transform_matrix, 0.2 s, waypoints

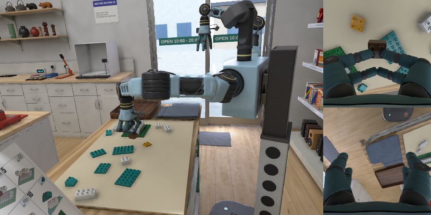R 360 -309 426, 0 0 -100, 0 100 0, 112, tips 19 -66 131, 19 66 131, -19 66 131, -19 -66 131. L 483 325 79, -1 1 -100, -4 100 1, 12, tips 19 14 109, 19 -14 109, -19 -6 105, -19 7 105. Base. Camera -171 1039 518, 52 -80 -31, -85 -53 -6
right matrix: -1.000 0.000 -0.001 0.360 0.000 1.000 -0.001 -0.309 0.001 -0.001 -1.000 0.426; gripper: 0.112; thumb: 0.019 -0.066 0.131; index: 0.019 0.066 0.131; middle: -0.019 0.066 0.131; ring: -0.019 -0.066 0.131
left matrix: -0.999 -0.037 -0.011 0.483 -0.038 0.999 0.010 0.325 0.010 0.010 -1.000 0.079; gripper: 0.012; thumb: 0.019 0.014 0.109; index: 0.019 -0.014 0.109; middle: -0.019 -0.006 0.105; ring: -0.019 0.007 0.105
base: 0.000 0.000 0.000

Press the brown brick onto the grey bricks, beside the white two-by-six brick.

right matrix: -1.000 0.000 -0.001 0.359 -0.001 1.000 0.002 -0.309 0.001 0.002 -1.000 0.426
left matrix: -0.987 -0.159 -0.001 0.530 -0.159 0.987 0.002 0.269 0.001 0.002 -1.000 0.086; gripper: 0.000; thumb: 0.019 0.009 0.106; index: 0.019 -0.006 0.104
base: 0.000 0.000 -0.001
